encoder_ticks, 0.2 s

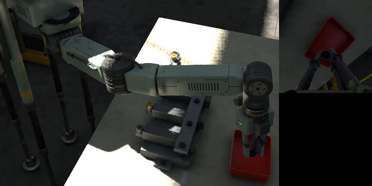R joints 14 104 -88 45 -86 92 -123, 932 111 70, 17 2 -99, 42 90 9, 23. Torso joints 583. Base. Camera 1134 -553 895, -50 51 -70, 72 70 0
2212,3227,1050,2565,1072,3096,645,23,583,0,0,2048

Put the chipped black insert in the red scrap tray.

2226,3206,1043,2596,1065,3074,660,21,583,0,0,2048
